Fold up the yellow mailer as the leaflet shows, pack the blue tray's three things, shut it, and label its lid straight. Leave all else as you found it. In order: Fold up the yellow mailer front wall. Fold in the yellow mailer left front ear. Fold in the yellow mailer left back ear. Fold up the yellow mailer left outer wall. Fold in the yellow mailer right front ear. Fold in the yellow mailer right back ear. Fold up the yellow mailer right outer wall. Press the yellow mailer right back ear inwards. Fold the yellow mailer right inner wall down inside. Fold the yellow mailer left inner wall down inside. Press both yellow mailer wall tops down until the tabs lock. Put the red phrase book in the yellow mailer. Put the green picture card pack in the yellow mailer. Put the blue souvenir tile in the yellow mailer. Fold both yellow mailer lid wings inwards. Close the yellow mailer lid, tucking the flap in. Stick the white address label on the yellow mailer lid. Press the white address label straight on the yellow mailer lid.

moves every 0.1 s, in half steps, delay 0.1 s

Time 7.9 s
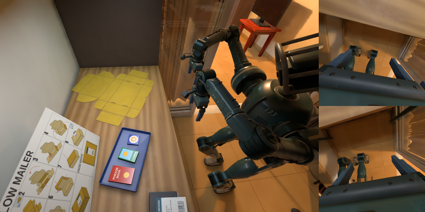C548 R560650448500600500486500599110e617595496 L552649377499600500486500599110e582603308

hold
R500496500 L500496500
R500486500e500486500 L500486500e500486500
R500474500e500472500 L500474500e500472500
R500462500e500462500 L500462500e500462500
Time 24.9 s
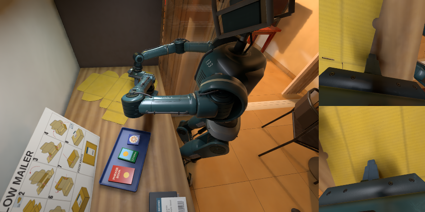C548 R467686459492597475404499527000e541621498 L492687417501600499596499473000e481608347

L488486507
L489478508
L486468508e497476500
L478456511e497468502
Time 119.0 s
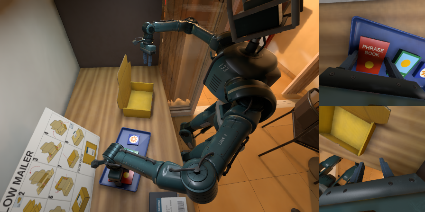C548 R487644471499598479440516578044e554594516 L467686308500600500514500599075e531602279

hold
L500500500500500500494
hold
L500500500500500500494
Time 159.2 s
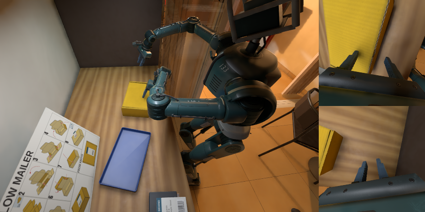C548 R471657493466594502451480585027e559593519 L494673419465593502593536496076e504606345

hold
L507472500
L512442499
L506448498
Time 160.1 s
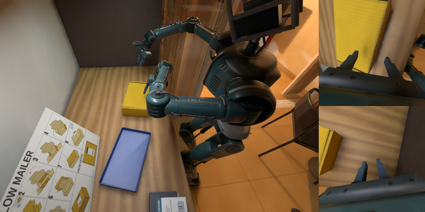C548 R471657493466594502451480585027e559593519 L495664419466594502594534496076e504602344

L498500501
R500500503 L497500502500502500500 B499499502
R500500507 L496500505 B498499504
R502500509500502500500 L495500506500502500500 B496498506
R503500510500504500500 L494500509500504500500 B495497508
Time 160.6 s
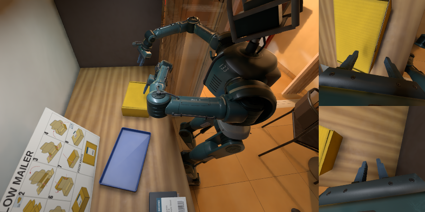C548 R471657493466594502450480584027e559593519 L495664419466594501594534495076e505602344

R502500513500506500500 L493500510500504500500 B494496510
R502500516500506500500 L491500512500504500500 B494496512
R503500518500506500500 L488500514500506500500 B493496514
R503500520500506500500 L486500515500506500500 B491495515
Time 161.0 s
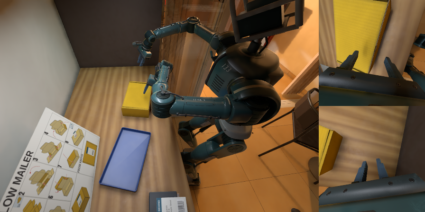C548 R471657493466594502451480585027e559593519 L495664419466594501594534495076e509602344

R504500522500506500500 L487500517500508500500 B490494517
R505500524500506500500 L486500518501508502500 B490494518
R503500525500508500500 L484500519501508502500 B489493519
R503500528500508500500 L481500519500508500500 B488493521
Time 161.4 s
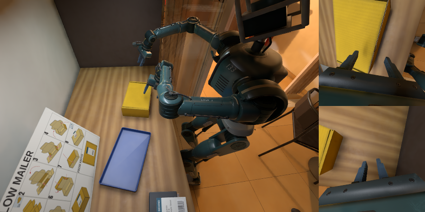C548 R471657493466594502450481585027e559594520 L495664419466594502594534495076e516602343

R504500529500508500500 L482498523500508500500 B488493522
R504500529500510500500 L482500523502508499500 B488492522
R504500529500510500500 L481500521502510499500 B487492523
R505500531500510500500 L482500523500510500500e501496522 B487492524
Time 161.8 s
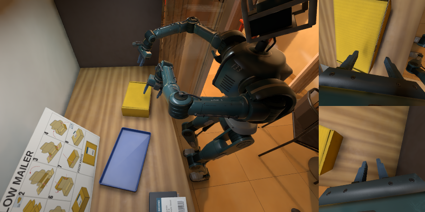C548 R471657493466594502451481585027e558594521 L495664419466594502594534495076e525602344

R505500531501510502500 L482500523500510500500e501496522 B487492524
R505502531501508502500 L481500524500510500500e501498522 B487492524
R505502531502508499500 L481500524500510500500e501500519 B487492523
R504498529500510500500 L479498523501508502500 B487492523
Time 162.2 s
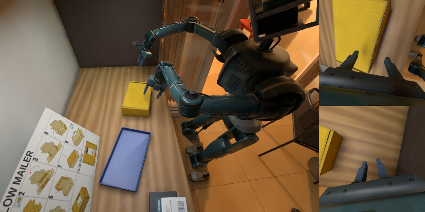C548 R471658492465594502450480585027e558594522 L495664419466594502594534495076e535602346

R504498529500510500500 L481500521501508502500 B487492523
R504500529500508500500 L482500523500510500500 B487492523
R503500528500508500500 L483500520500508500500 B488493521
R505502526500508500500 L484500519500508500500 B488493520
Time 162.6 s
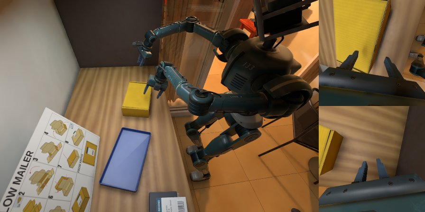C548 R471657492465594502450480584027e557594523 L495664419466594502594534495076e544602349

R505500524500508500500 L486500518500508500500 B489493519
R504500522500508500500 L486500518500508500500 B490494518
R503500520500506500500 L486500515500506500500 B491495516
R501500519500506500500 L488502514500506500500 B492495515
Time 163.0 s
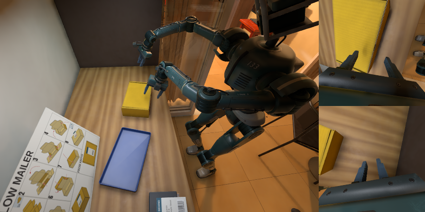C548 R472657492465594502450480585027e557594525 L496664419466594502594534495076e552603353

R503500518500506500500 L490500513501504502500 B493495513
R502502516 L490500513501504502500 B494496511
R501500512500504500500 L492500509500504500500 B495497509
R502500509 L495500506 B496498508
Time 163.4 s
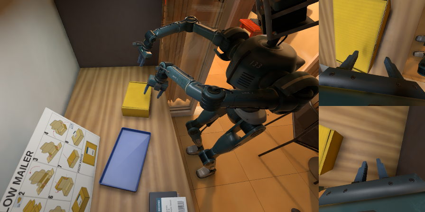C548 R471657492465594502450480584027e556594525 L496664419466594502594534496076e557603356

R500500507 L496500505500502500500 B497498506
B498499503
L498500501
hold
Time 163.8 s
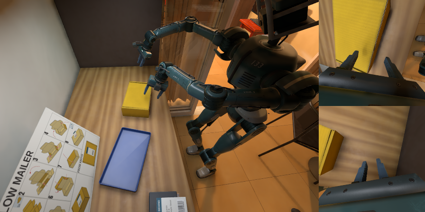C548 R471657492465594501450480584027e556595526 L496664418466594502594534496076e560604358

hold
L508476477500500503500
L519454451499498506500
L527464425500498507500
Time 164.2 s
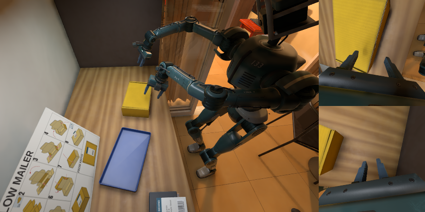C548 R471658492465594501450480584027e556595526 L496662417465594501594535495076e559603355

L531488410500498507460
L532498402499498506460
L535500402499498506460e533490396
L535500402499498506467e539488401
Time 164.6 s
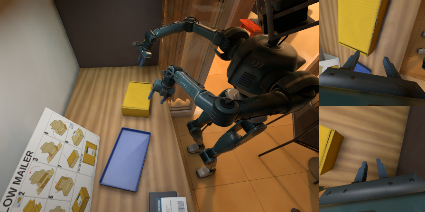C548 R471657492465594501450480584027e556595526 L503657399460592501592540497063e563600333

L535500402499498506500e546496407
L535500402499498506500e554496408
L535500402499498506500
L534498405499498506500
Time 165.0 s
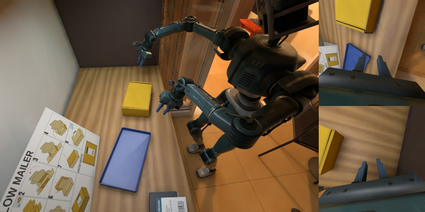C548 R471657492465594501450480584027e556594526 L510657377455590501589545498030e573598312

L534500405499498506500
L533500403499498506500
L534500405501498504500
L536500404499498506500
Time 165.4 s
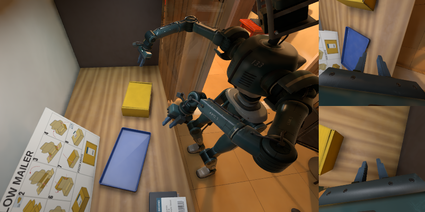C548 R471657492465594501450480584027e556594526 L518657356451587500587549499030e588598295

L534498405500498507500e589492449
L534500405500498507500
L534498405499498506500
L536500404499498506500
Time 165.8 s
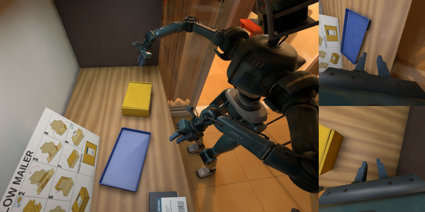C548 R471657492465594501450480584027e556595526 L526656335447585499585553501030e608598284

L534500405500498507500
L534500405
L534498405499498506500
L533498403500498507500
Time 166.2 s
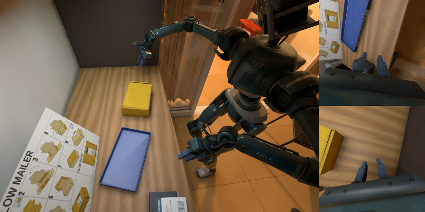C548 R471657492465594501450480584027e556595526 L533656314443582499582557502030e629598279

L533498403500498507500
L534498405500498507500
L534498405500498507500
L534498408499498506500
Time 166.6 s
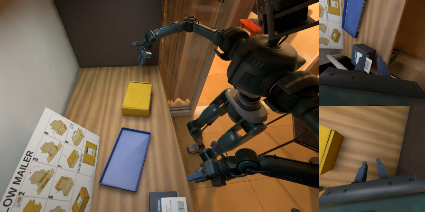C548 R471657492465594501450480584027e556595526 L541656293439579498579561503030e647597279

L531500417501498504500
L518500447
L508500477
L502500496498500501500
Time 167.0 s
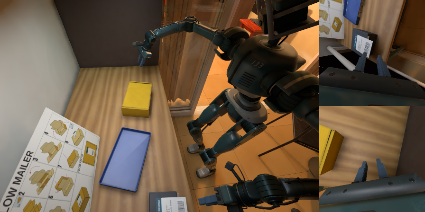C548 R471657492465594501450480584027e556595526 L547656276436577497577564504030e656597281

hold
hold
hold
L486528495500500503500
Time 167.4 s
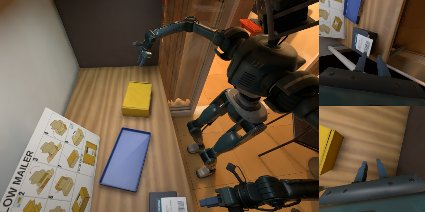C548 R471657492465594501450480584027e556595526 L547656275436576497576564504030e656596281

L470554490500502507500
L456560490500502510500
L451548494499502508500
L459530498499502506500
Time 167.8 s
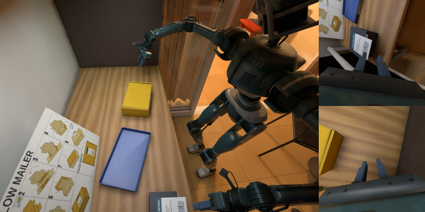C548 R471657492465594502450480584027e556595526 L542665274432573498573568503030e650598279

L467512499e466502495
L473504497e470498497
L473498497500500500494
L480490500
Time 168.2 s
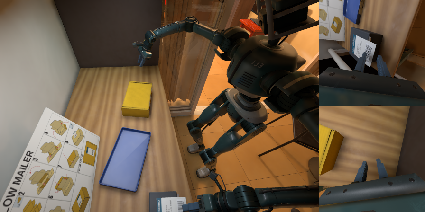C548 R471657492465594501450480584027e556595526 L534669274430572498572570502030e641599278

L487480500500500500494
L494482499500500500494
L494490499498500501493
L494500499498500501494
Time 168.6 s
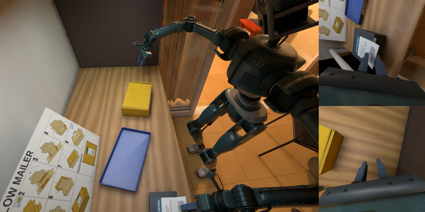C548 R472657492465594501450480584027e556595526 L531666273431572498572569502019e639599278

L494502499501500502494
L493502500501500502495
L496504501500500500497
L500500500500500500497
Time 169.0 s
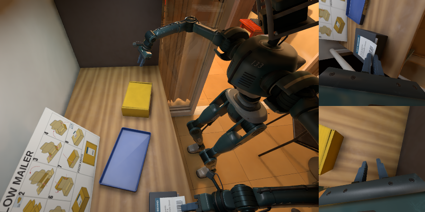C548 R471657492465594501450480584027e556595526 L531666273430572498572570502007e639599278

hold
hold
L504506499499500498497
hold
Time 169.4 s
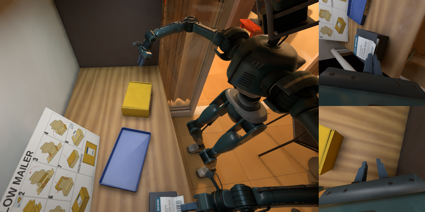C548 R471657492465594501450480584027e556595526 L530665273430571498571570502002e639599278

L507512500
L507514500501500494500
hold
hold
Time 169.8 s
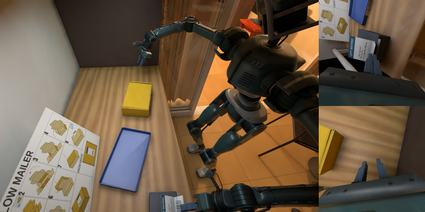C548 R471657492465594501450480584027e556595526 L529664273429570498570571502000e639599278

L536484501
L562454504499500496500
L566430511500502507500
L552436526500504517500
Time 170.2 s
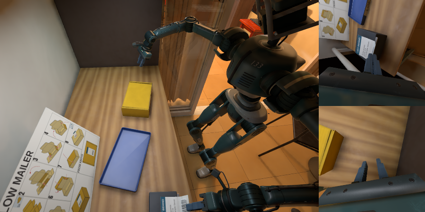C548 R471657492465594501450480584027e556595526 L536660274430571497571571503000e647598279

L520460550498502521500
L486482572499502523500
L473494577501502522500
L471498569500502520500
